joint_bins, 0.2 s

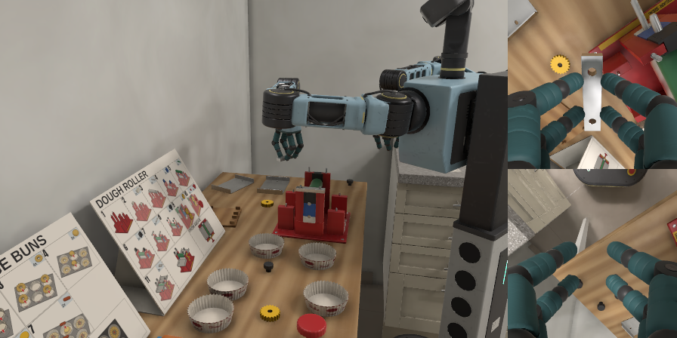R joints 102 40 -92 136 101 -88 3, 298 -87 213, 0 -1 -100, -4 100 -1, 26, tips 19 -21 131, 19 21 131, -19 22 131, -19 -21 131. L joints 96 54 -93 105 94 -91 53, 470 223 200, 0 0 -100, -100 -2 0, 14, tips 19 15 131, 19 -16 131, -19 -15 131, -19 15 131. Torso joints 706. Base. Camera -555 1150 612, 75 -58 -32, -61 -79 -2

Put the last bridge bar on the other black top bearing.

128 127 128 129 128 128 129 59 128 128 128 128 128 128 128 128 128 128 128 128 128 129 128 129 128 128 128 1 128 128 128 128 128 128 128 128 128 128 128 128 128 133 131 119
